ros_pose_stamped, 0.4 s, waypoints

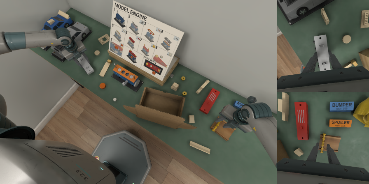R 560 -443 897, 0 0 -100, -22 -98 0, 34. L 507 467 878, 0 0 -100, 92 -39 0, 47. Base. Camera 270 -159 1698, 27 23 -94, 50 -86 -7
right_pose: {position: {x: 0.5602, y: -0.4432, z: 0.8970}, orientation: {x: -0.994, y: 0.109, z: 0.001, w: 0.001}}
right_gripper: {position: 0.0336}
left_pose: {position: {x: 0.5074, y: 0.4674, z: 0.8778}, orientation: {x: 0.833, y: 0.554, z: 0.000, w: 0.001}}
left_gripper: {position: 0.0471}
base: {forward: 0.0000, left: 0.0000, turn_left: 0.000}

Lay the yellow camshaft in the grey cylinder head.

right_pose: {position: {x: 0.5616, y: -0.4431, z: 0.8630}, orientation: {x: -0.995, y: 0.103, z: -0.001, w: 0.001}}
left_pose: {position: {x: 0.5105, y: 0.3778, z: 0.9508}, orientation: {x: 0.803, y: 0.596, z: 0.002, w: 0.001}}
left_gripper: {position: 0.0371}
base: {forward: 0.0000, left: 0.0003, turn_left: 0.000}
